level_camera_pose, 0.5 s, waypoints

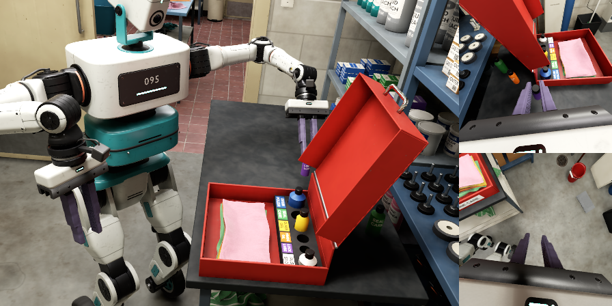R -243 603 655, 14 98 -10, -57 0 -82, 32. L 299 625 1090, 6 71 -71, -100 1 -8, 21. Base. Camera 780, 4 51 86, 100 -9 0
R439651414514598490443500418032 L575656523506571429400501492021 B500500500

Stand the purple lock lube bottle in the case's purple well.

L555655516502571429400500497015
